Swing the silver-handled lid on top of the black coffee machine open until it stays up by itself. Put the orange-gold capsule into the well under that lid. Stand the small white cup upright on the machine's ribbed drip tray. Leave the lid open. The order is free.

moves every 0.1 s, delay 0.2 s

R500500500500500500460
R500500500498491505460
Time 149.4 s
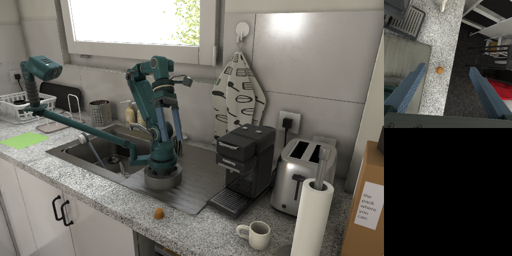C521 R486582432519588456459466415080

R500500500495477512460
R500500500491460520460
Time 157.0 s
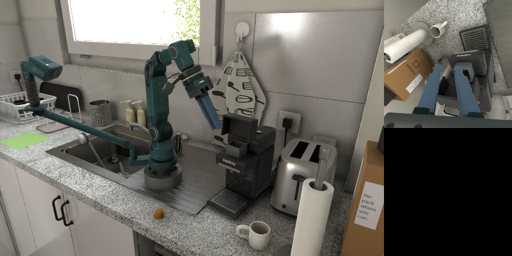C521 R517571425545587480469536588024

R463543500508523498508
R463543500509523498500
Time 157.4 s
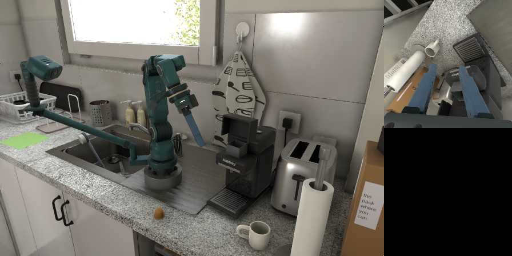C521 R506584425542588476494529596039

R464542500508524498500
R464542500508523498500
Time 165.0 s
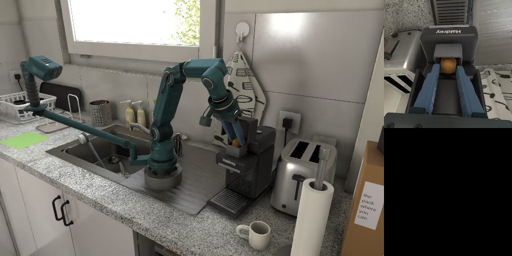C521 R536586439537587532434500575030

R500500500500500500510
R500500500500500500508
hold
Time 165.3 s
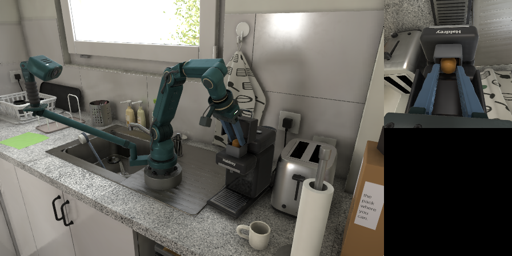C521 R536586439537587532434500575030

hold
R498499498
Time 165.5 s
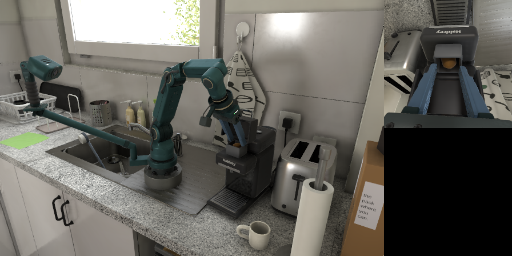C521 R536586439537587532434500575039

R490495489500501500500
R481491477500503500500
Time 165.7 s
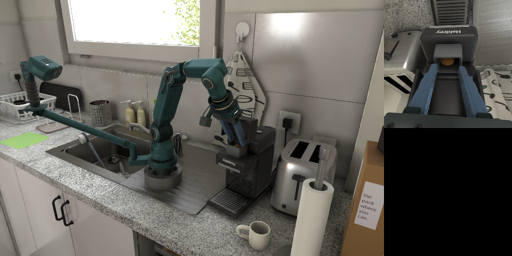C521 R536586439537587532434500575038

R473495462501508499500
R471503453501513497518
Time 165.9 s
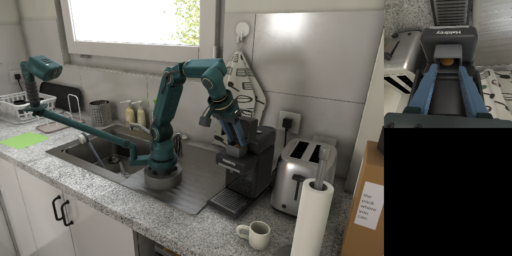C521 R535585438537587532434500575038

R480518452501518496500
R493529457501522496531
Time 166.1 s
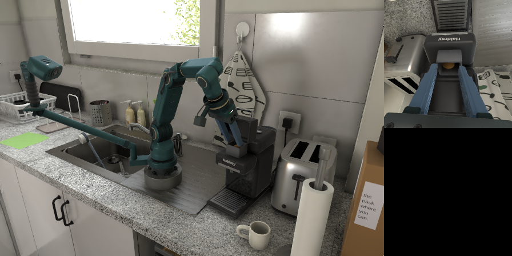C521 R531584433538587531436500577038

R505538462501524495500
R511542465501526495510
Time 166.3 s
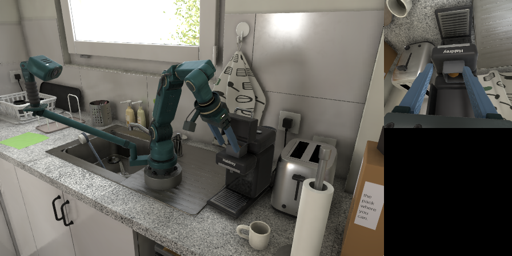C521 R527585425542586528443501582056

R514543466501526495500
R515543467501526495500
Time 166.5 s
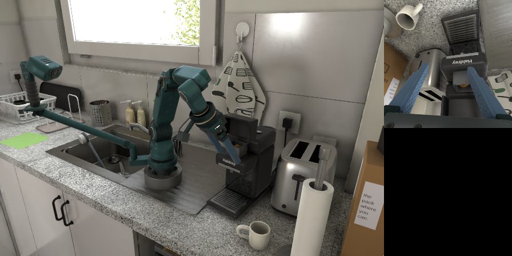C521 R527591419548585524454501589070

R516544467501526495500
R515544467501526495500
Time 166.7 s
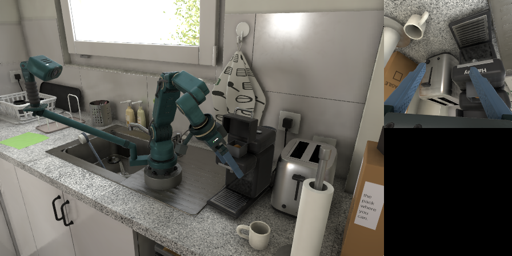C521 R530598414553583517467502594080

R515544467501526495500
R514543468501526495500
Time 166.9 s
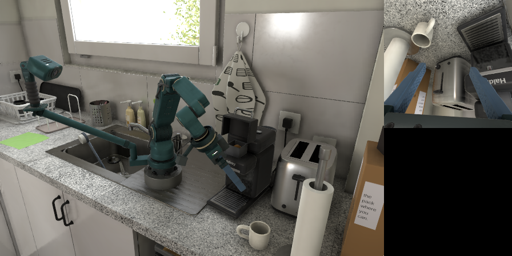C521 R532604409557581510480501598080

R512538471501524496500
R510532476500520497500
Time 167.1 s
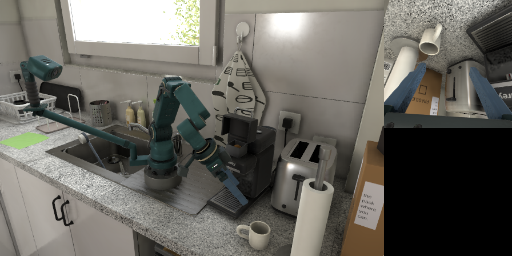C521 R535611404561579503494501600080

R506521484500513498500
hold
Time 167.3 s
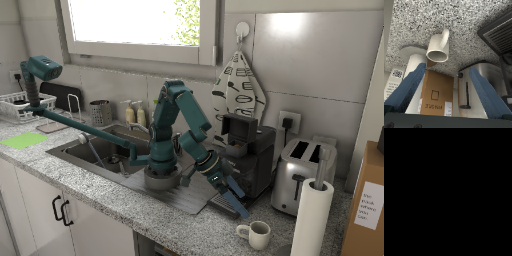C521 R537618399563578495507500600080

hold
hold
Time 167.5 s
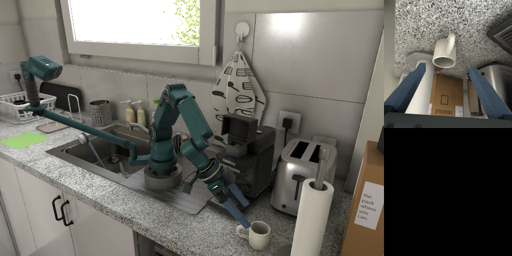C521 R538622396563577490516500599080

hold
R509511498
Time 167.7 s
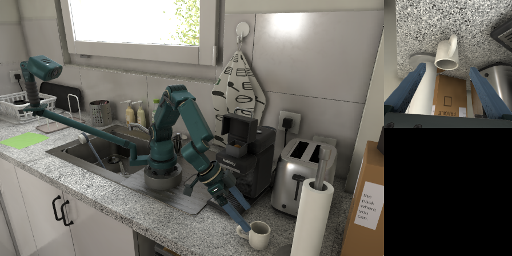C521 R538623395563577488519500598080

R517521496500500500492
R523528495
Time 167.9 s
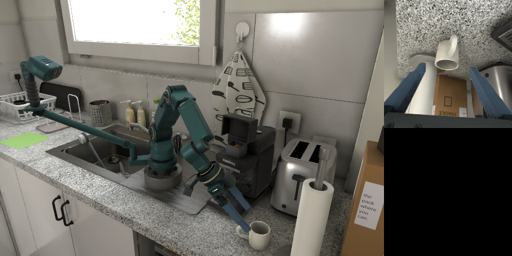C521 R539623395563577488519500598080

R523529495500500500491
R521526495
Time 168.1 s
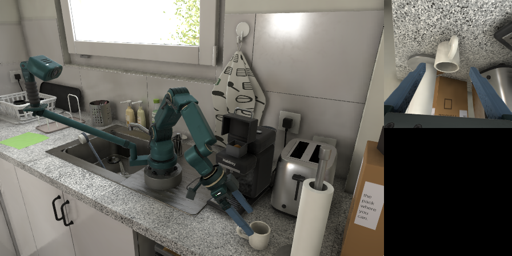C521 R541627394563577488519500598080

R518522496
R513515497
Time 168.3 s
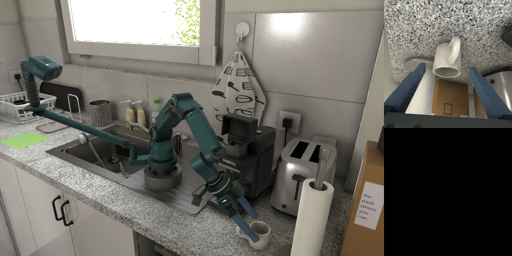C521 R545631393563577488518500598080

hold
hold
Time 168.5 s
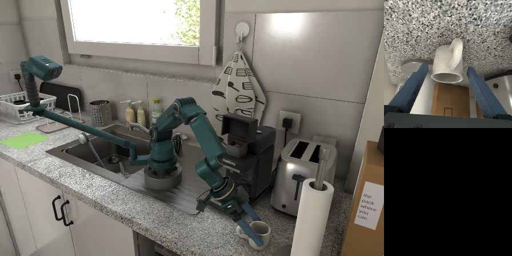C521 R548635393563577488518500598071

R501501500500500500491
hold
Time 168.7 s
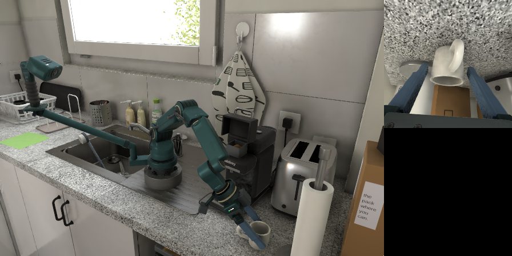C521 R549636393563577488519500598071

R500500500500500500491
hold
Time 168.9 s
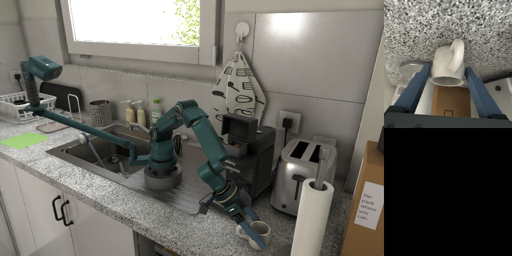C521 R549636393563577488519500598062

R500500500500500500491
hold
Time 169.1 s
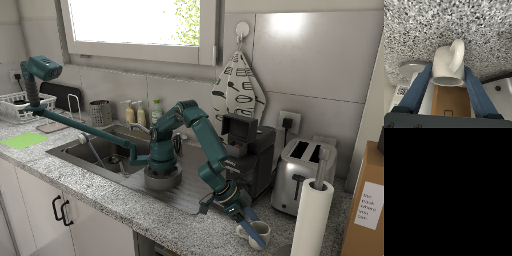C521 R549636393563577488519500598055

R500498500
R500488500
R500476500
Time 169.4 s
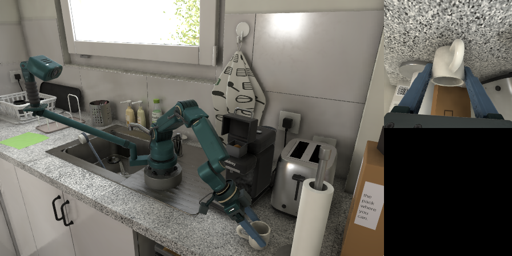C521 R549636393563577488519500598055

R500470500
R500471500
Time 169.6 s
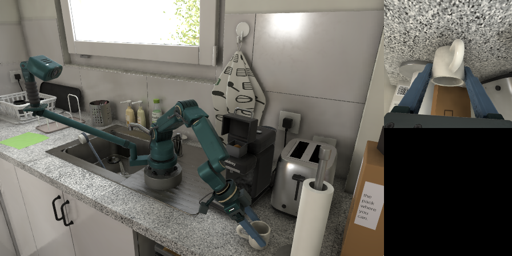C521 R549635393563577488519500598055

R500479500
hold
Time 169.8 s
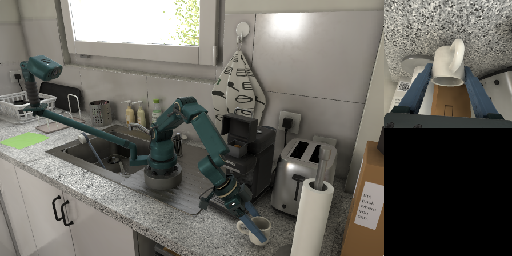C521 R549631393563577488519500598055

hold
hold
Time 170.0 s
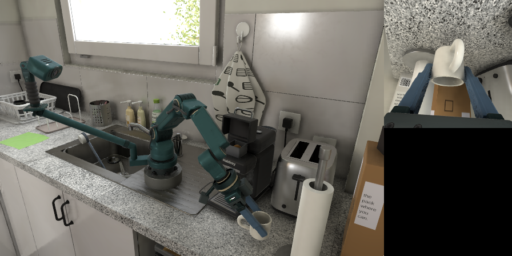C521 R549627393563577488519500598055

hold
hold
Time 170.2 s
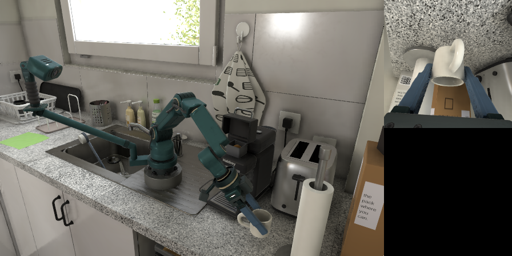C521 R549626393563577488519500598055

R494500510500493500500
R489499520500486500500
R484499528500480499500
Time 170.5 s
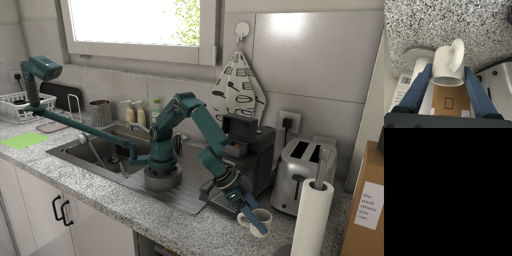C521 R549626393563577488519500598055

R482499532500477500500
R480499533500476500500
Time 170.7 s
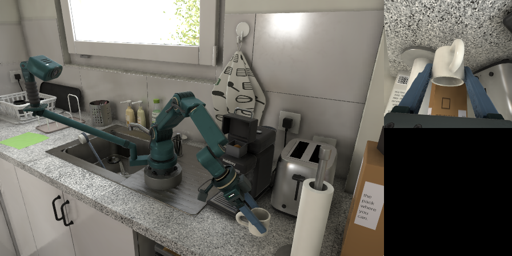C521 R548626395563577492513500599055

R480499534500475500500
R479500534500475500500
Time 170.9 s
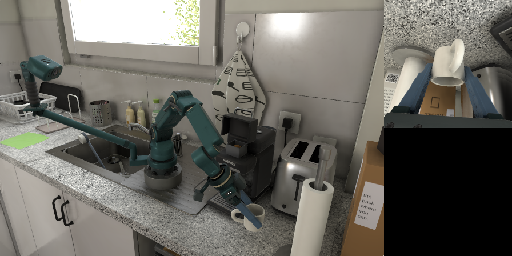C521 R545626399564577499502500600055

R480500534500475500500
R479499534500476500500
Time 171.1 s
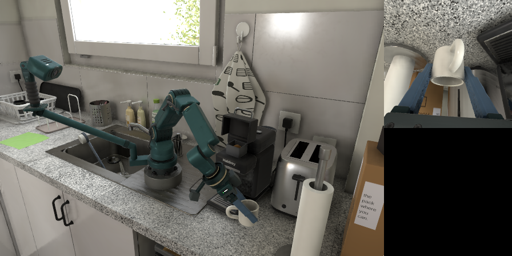C521 R542625405564577507488500599055

R479499534501476500500
R479500534501476500500
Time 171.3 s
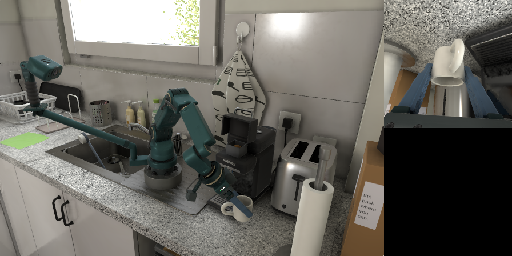C521 R539625410562577516475501597055

R480500534501476500500
R483501536500475500500
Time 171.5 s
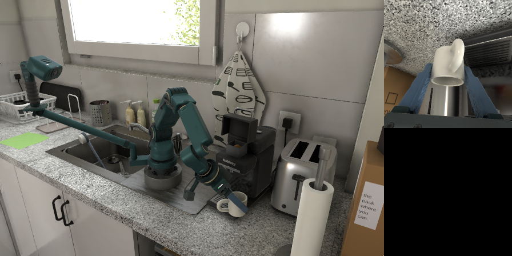C521 R535625415560577524463500593055

R488501538500476500500
R499504538500479500500
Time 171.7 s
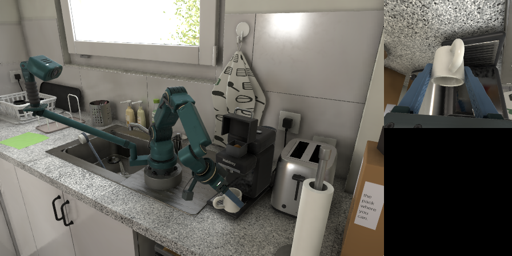C521 R532625420556576531451500587055

R509507535500484500500
R512510525500490500500
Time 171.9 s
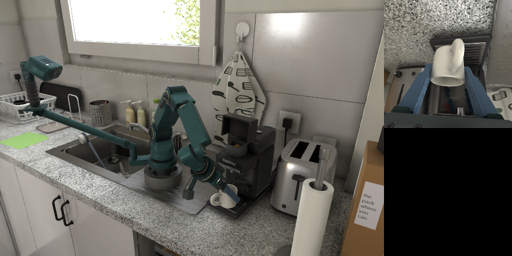C521 R530625426552577538440500580055

R510512516
hold
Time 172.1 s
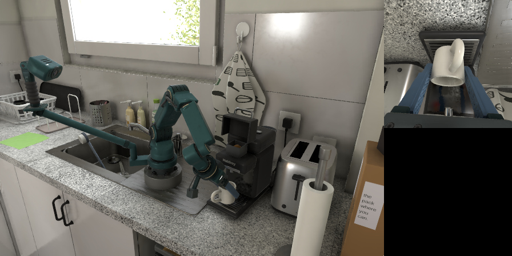C521 R531626432547577544432500573055

hold
R501502501
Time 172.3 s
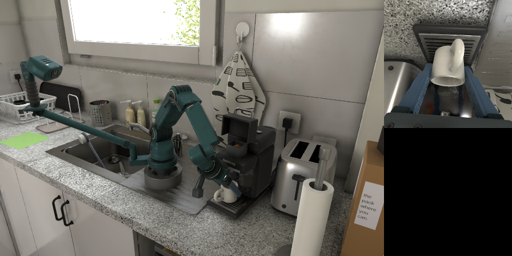C521 R532628435546577545429500571055

hold
hold
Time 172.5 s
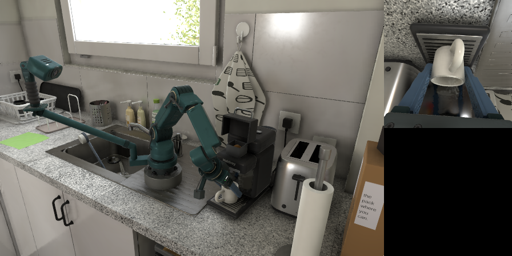C521 R533629436545576546429500570055

hold
R500500500500500500521
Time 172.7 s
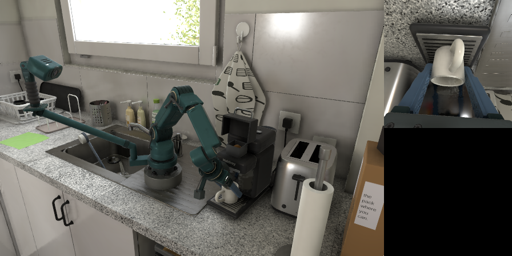C521 R533630436545576546429500570055

hold
hold
hold
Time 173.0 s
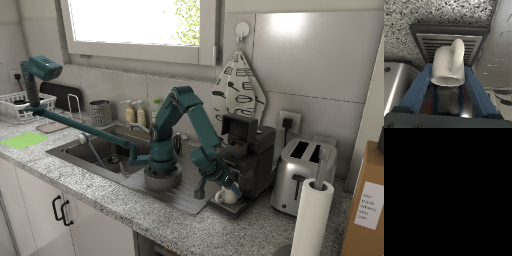C521 R533630436545576546429500570063

R499499499
R493493493
R486486486
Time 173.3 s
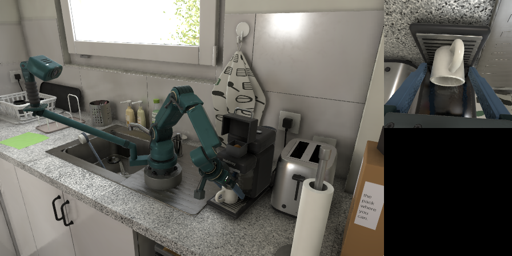C521 R533630436545576546429500570076

R478477477
R472470472
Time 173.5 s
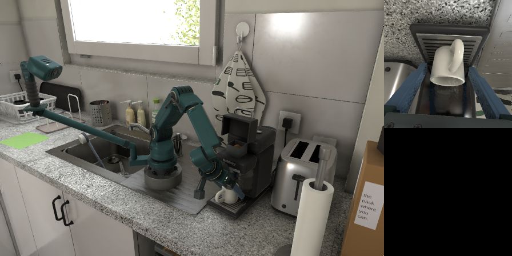C521 R533629436545576546429500570076

R470466470
R470465471
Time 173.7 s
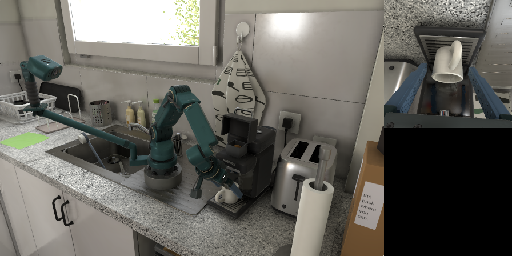C521 R530626433546576546429500570076

R475470477
R481477483
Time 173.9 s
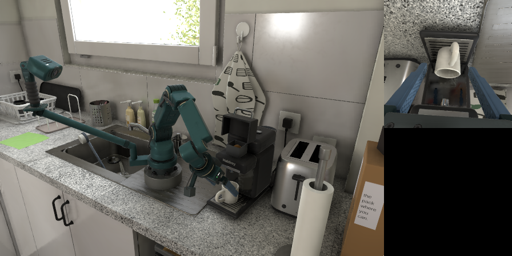C521 R525621428546576546429500570076

R489486490
hold
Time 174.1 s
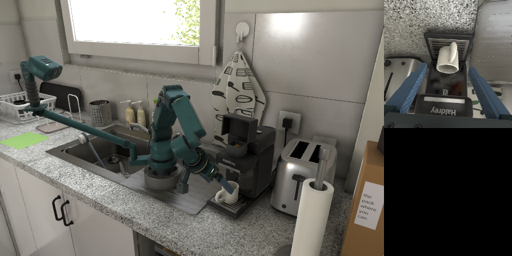C521 R521616424546576546429500570076

hold
hold
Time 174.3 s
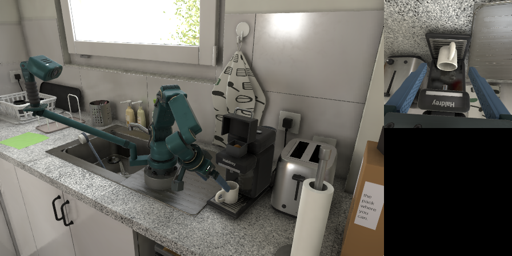C521 R519613422546576546429500570076

hold
hold
